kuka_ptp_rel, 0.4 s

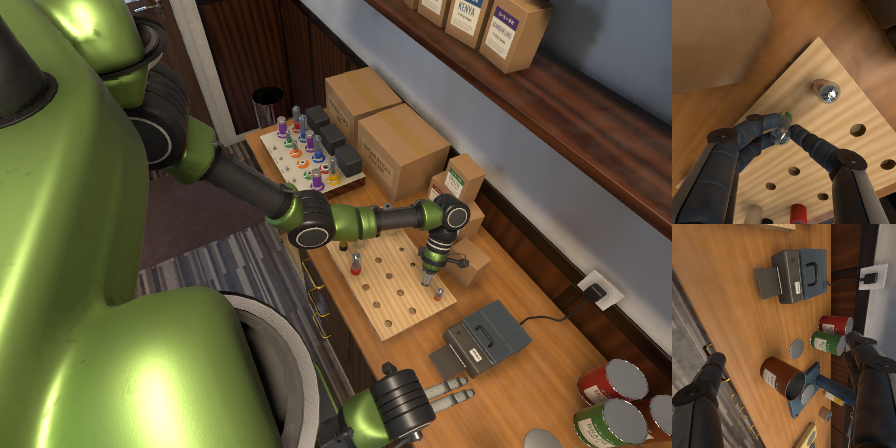R joints 6 -29 141 0 -109 0, 362 -249 206, 68 -7 -73, 73 -8 68, 126, tips 0 -75 146, 12 74 147, -12 74 147. L joints -15 29 57 29 -104 58, 582 45 71, 9 6 -99, -76 -65 -11, 8, tips 0 13 144, 12 -11 146, -12 -13 146. Torso joints 781. Base. Camera 143 -291 996, 25 53 -81, 90 -44 -2

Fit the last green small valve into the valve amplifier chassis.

L: PTP_REL {A1 1.99, A2 -10.57, A3 21.73, A4 -2.15, A5 -2.72, A6 -7.60}
L: GRIP(0.0)
L: SET_thumb({thumb_x 0.0, thumb_y 0.8, thumb_z 1.4})
L: SET_index({index_x 0.0, index_y 1.1, index_z -0.4})
L: SET_middle({middle_x 0.0, middle_y 1.9, middle_z -0.5})
